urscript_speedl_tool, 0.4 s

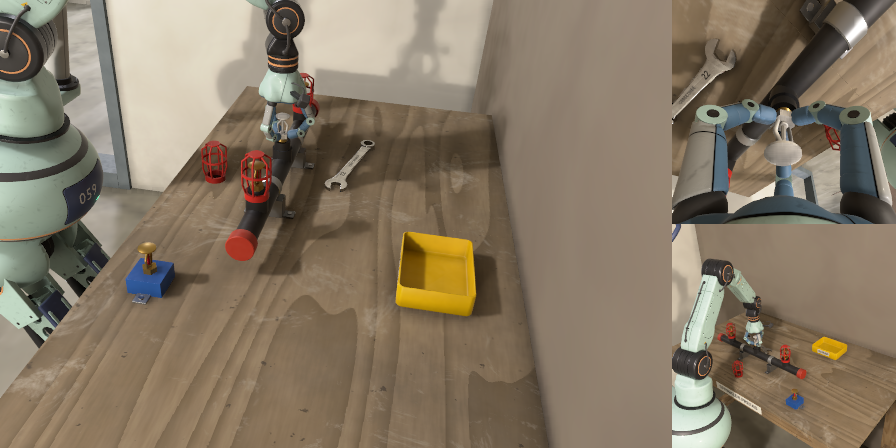R -78 549 1150, 0 100 0, -100 0 -1, 19, tips 0 -18 132, 14 10 132, -15 8 132. Base. Camera 1471, 4 55 83, 100 -7 0

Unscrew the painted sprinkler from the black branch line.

speedl(in_tool([0.001, 0.001, 0.000, 0.00, 0.00, 0.68]), a=5)
rq_move(223)
set_thumb([0.000, -0.017, 0.009])
set_index([0.026, 0.013, 0.017])
set_middle([-0.026, 0.011, 0.015])
set_base([0.000, 0.000, 0.000])
